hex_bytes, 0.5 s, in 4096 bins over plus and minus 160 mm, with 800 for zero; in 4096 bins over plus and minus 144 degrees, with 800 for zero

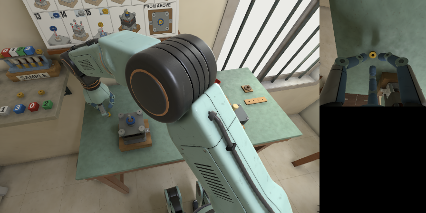R -236 523 364, 0 100 0, 99 0 -16, 30, tips 0 -23 146, 20 11 147, -20 12 147. Base. Camera 571, 0 81 59, 100 0 0

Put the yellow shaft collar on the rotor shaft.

7FB802863800800800C90800800800800800800800800800800800800
